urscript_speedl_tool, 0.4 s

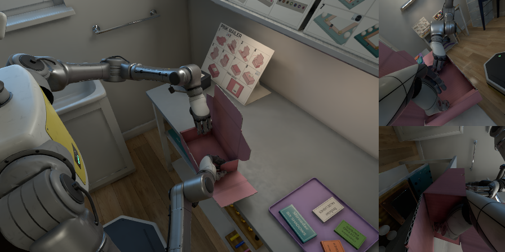R 77 812 551, 71 62 33, -42 0 91, 2, tips 16 37 133, 25 56 136, 5 54 134, -11 53 131. L -9 744 720, 0 100 3, -38 -2 93, 24, tips 15 -31 134, 25 -71 136, 7 -71 135, -11 -72 131. Base. Camera 1637, -5 71 70, 100 7 0

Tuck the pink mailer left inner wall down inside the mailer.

speedl(in_tool([-0.023, -0.012, -0.149, -0.03, 0.19, 0.04]), a=5) # right
rq_move(208) # right
set_thumb([-0.004, -0.019, 0.003]) # right
set_index([0.000, 0.029, 0.000]) # right
set_middle([0.003, 0.029, 0.002]) # right
set_ring([0.000, 0.034, 0.000]) # right
speedl(in_tool([-0.003, 0.054, -0.029, 0.00, 0.02, 0.14]), a=5) # left
rq_move(182) # left
set_thumb([0.001, -0.002, -0.003]) # left
set_index([0.000, 0.000, 0.000]) # left
set_middle([0.000, 0.000, 0.000]) # left
set_ring([0.000, 0.000, 0.000]) # left
set_base([0.000, 0.000, 0.000])
